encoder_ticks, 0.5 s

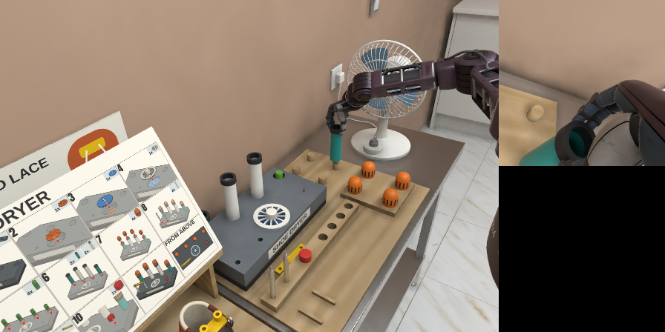R joints 90 87 -105 84 58 -51 61, 442 -576 171, 1 -1 -100, 67 -74 1, 35, tips 12 15 104, 20 63 105, 5 63 105, -8 34 48, -18 34 44. Torso joints 714. Base. Camera 322 514 794, 30 -77 -57, -95 -31 -8
3067,3033,854,3004,2705,1465,2745,35,12,15,104,20,63,105,5,63,105,-8,34,48,-18,34,44,714,0,0,2048

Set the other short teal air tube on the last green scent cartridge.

3081,2951,905,3089,2646,1411,2775,20,13,29,102,19,56,104,5,55,103,-8,35,47,-18,35,42,714,0,0,2048
